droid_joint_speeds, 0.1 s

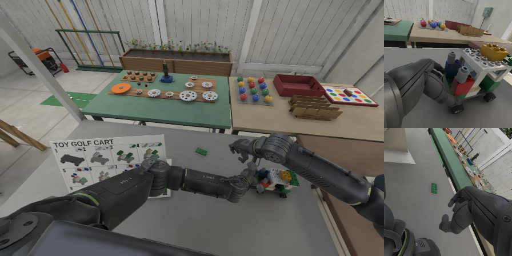R joints 45 52 -62 121 50 -61 23, 456 -122 918, -1 0 -100, 75 66 -1, 12, tips 14 22 91, 14 57 91, 6 36 62, -8 34 55, -18 33 50. L joints 44 -3 -98 74 -14 -42 140, 420 -251 805, 1 -76 -64, -100 -2 0, 41, tips 12 -3 105, 13 -74 106, 6 -38 53, -9 -35 47, -18 -35 43. Torso joints 763. Base. Head 10 48. Camera 131 11 1432, 66 12 -75, 17 -98 0

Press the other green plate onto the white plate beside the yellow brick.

[0.20, -0.70, -0.21, -0.94, 0.35, 0.20, -0.88, 0.85, 0.000, 0.000, 0.000, 0.000, 0.000, 0.000, 0.000, 0.000, 0.000, 0.000, 0.000, 0.000, 0.000, 0.000, 0.000, 0.00, 0.00, 0.00, 0.00, 0.00, 0.00, 0.00, 0.68, 0.000, 0.000, 0.000, 0.000, 0.000, 0.000, 0.000, 0.000, 0.000, 0.000, 0.000, 0.000, 0.000, 0.000, 0.000, 0.000, 0.000, 0.000, 0.00, 0.00, 0.00]
